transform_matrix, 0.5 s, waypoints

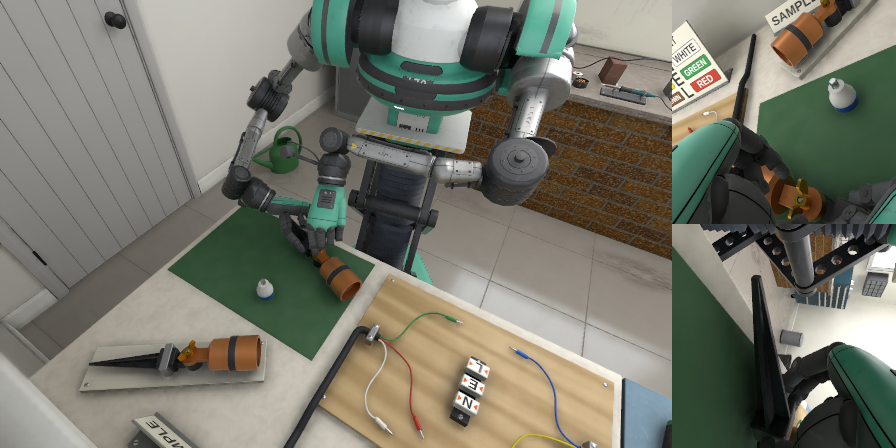R 362 -152 845, 48 63 -61, -79 61 0, 27, tips 15 24 124, 24 67 125, 6 66 125, -10 43 56, -22 42 51. L 391 -117 896, 1 0 -100, -99 -17 -1, 22, tips 15 -22 124, 15 -72 125, 6 -44 74, -10 -40 66, -22 -39 59. Base. Camera 857 70 1481, -66 -21 -72, -33 94 3
right matrix: -0.367 -0.795 0.483 0.362 -0.485 0.607 0.629 -0.152 -0.793 -0.003 -0.609 0.845; gripper: 0.027; thumb: 0.015 0.024 0.124; index: 0.024 0.067 0.125; middle: 0.006 0.066 0.125; ring: -0.010 0.043 0.056; little: -0.022 0.042 0.051
left matrix: 0.170 -0.985 0.009 0.391 -0.985 -0.170 -0.003 -0.117 0.004 -0.009 -1.000 0.896; gripper: 0.022; thumb: 0.015 -0.022 0.124; index: 0.015 -0.072 0.125; middle: 0.006 -0.044 0.074; ring: -0.010 -0.040 0.066; little: -0.022 -0.039 0.059
base: 0.000 0.000 0.000

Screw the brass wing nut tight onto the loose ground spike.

right matrix: -0.375 -0.794 0.479 0.361 -0.486 0.608 0.628 -0.152 -0.789 0.002 -0.614 0.840; gripper: 0.012; thumb: 0.025 0.066 0.105; index: 0.021 0.047 0.118; middle: 0.005 0.045 0.115; ring: -0.010 0.043 0.055
left matrix: 0.060 -0.998 0.004 0.391 -0.998 -0.060 0.009 -0.117 -0.009 -0.005 -1.000 0.882; gripper: 0.011; thumb: 0.015 -0.028 0.124; index: 0.015 -0.063 0.125; little: -0.021 -0.039 0.059
